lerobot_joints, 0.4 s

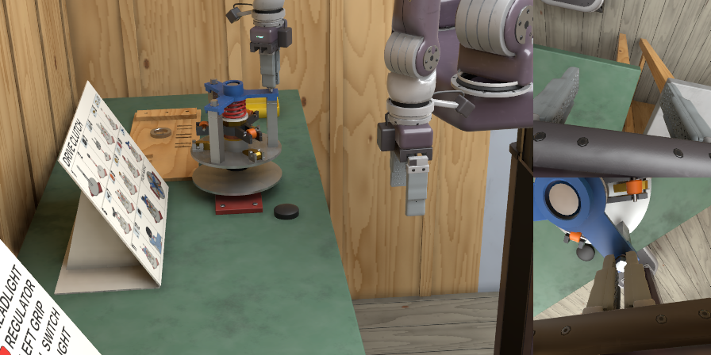R joints 11 17 33 106 0 25 -163, 387 -253 250, -1 0 -100, -46 -89 0, 12. L joints 40 11 26 136 -1 6 -39, 230 329 250, 0 0 -100, 0 100 0, 94. Torso joints 835. Base. Camera 537 1544 856, -7 -90 -42, -100 9 -3
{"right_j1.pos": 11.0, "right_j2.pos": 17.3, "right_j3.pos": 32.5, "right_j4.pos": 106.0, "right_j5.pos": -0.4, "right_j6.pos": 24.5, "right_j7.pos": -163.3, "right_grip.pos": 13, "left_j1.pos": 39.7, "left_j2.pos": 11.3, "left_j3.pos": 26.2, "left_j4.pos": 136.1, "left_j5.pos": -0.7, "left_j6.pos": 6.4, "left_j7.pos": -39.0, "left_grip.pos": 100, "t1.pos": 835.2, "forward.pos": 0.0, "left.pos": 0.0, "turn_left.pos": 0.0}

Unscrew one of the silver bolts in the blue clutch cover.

{"right_j1.pos": 10.9, "right_j2.pos": 17.7, "right_j3.pos": 32.8, "right_j4.pos": 105.8, "right_j5.pos": -0.4, "right_j6.pos": 24.0, "right_j7.pos": -163.0, "right_grip.pos": 0, "left_j1.pos": 39.6, "left_j2.pos": 11.3, "left_j3.pos": 26.2, "left_j4.pos": 136.1, "left_j5.pos": -0.7, "left_j6.pos": 6.4, "left_j7.pos": -39.0, "left_grip.pos": 100, "t1.pos": 835.2, "forward.pos": 0.0, "left.pos": 0.0, "turn_left.pos": 0.0}
